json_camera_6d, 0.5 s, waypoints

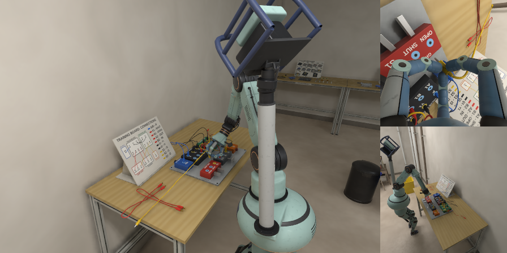R 115 173 1408, -55 84 -6, -82 -55 -16, 10, tips 0 -11 131, 13 6 132, -12 6 132. Base. Camera 1661, 0 -92 -39
{"arm": {"position": [0.115, 0.173, 1.408], "rotation": [0.165, 0.034, -0.986, -0.822, -0.548, -0.157], "gripper": 0.010, "thumb": [0.000, -0.011, 0.131], "index": [0.013, 0.006, 0.132], "middle": [-0.012, 0.006, 0.132]}, "base": [0.000, 0.000, 0.000]}

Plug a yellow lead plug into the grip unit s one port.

{"arm": {"position": [0.146, 0.189, 1.466], "rotation": [0.381, 0.330, -0.864, -0.629, -0.593, -0.504], "gripper": 0.000, "thumb": [0.000, -0.004, 0.126], "index": [-0.001, 0.000, 0.123], "middle": [0.001, 0.000, 0.123]}, "base": [0.000, 0.000, 0.000]}
